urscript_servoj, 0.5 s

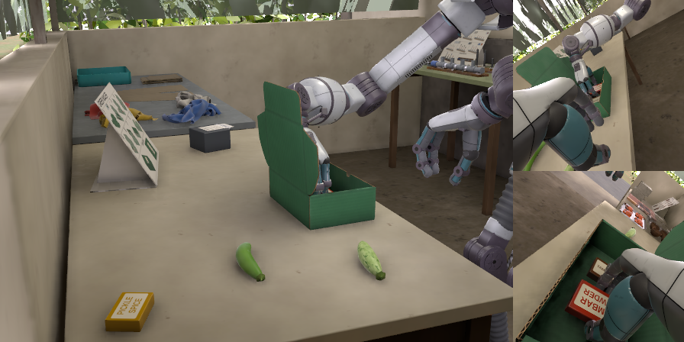R joints 61 26 -46 84 72 -76 -53, 704 -38 809, 2 -4 -100, 0 100 -4, 52, tips 22 22 153, 29 94 155, 6 95 154. L joints 38 71 -28 114 103 -55 -50, 557 304 938, 5 -16 -99, -33 93 -17, 34, tips 21 -30 153, 30 -85 154, 6 -85 155. Torso joints 502. Base. Camera 1290 1265 1285, -30 -91 -28, -95 32 -3
servoj([1.0643, 0.4477, -0.8097, 1.4742, 1.2598, -1.3340, -0.9309]) # right
rq_move(143) # right
set_thumb([0.022, 0.022, 0.153]) # right
set_index([0.029, 0.094, 0.155]) # right
set_middle([0.006, 0.095, 0.154]) # right
servoj([0.6633, 1.2322, -0.4943, 1.9857, 1.8043, -0.9586, -0.8660]) # left
rq_move(181) # left
set_thumb([0.021, -0.030, 0.153]) # left
set_index([0.030, -0.085, 0.154]) # left
set_middle([0.006, -0.085, 0.155]) # left
set_torso([0.502])
set_base([0.000, 0.000, 0.0000])

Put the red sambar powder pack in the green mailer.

servoj([1.0756, 0.4395, -0.8281, 1.4586, 1.2424, -1.3486, -0.9276]) # right
rq_move(138) # right
set_thumb([0.022, 0.021, 0.152]) # right
set_index([0.030, 0.097, 0.155]) # right
set_middle([0.006, 0.096, 0.154]) # right
servoj([0.6679, 1.2304, -0.4935, 1.9833, 1.8051, -0.9623, -0.8660]) # left
set_thumb([0.022, -0.031, 0.154]) # left
set_middle([0.006, -0.085, 0.154]) # left
set_base([0.000, 0.000, 0.0006])
